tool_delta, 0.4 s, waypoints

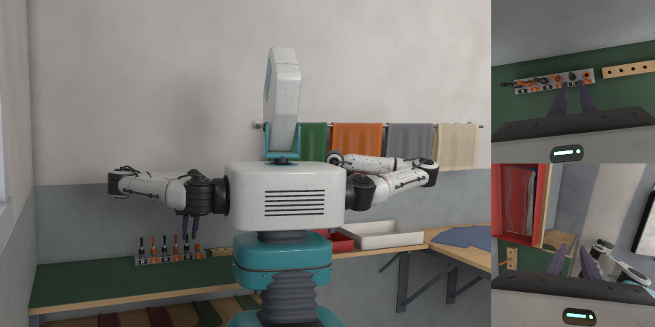R 314 438 1632, -1 99 14, 42 13 -90, 34. L -210 509 1723, -13 93 35, 94 0 35, 25. Base. Camera 609, 0 13 99, 100 -2 0

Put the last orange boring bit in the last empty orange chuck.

R500500500 L494648492500500500500 B500500500
